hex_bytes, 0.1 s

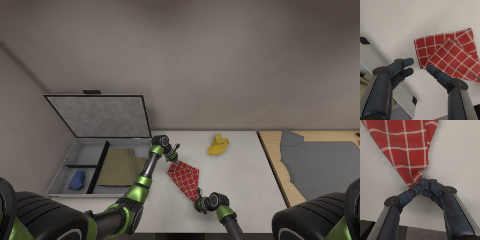R 121 985 118, 0 98 21, 95 -6 30, 0, tips 0 -2 145, 12 7 147, -12 9 144. L -53 883 349, 0 99 15, 77 9 -63, 25, tips 0 22 145, 12 -21 146, -12 -20 146. Base. Head 0 52. Camera 1036, 0 79 62, 100 0 0

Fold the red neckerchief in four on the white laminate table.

800800800800800800FF980080080080080080080080080084F87484F7BD7D08B9CC7800800800800800800800800800800800800800800
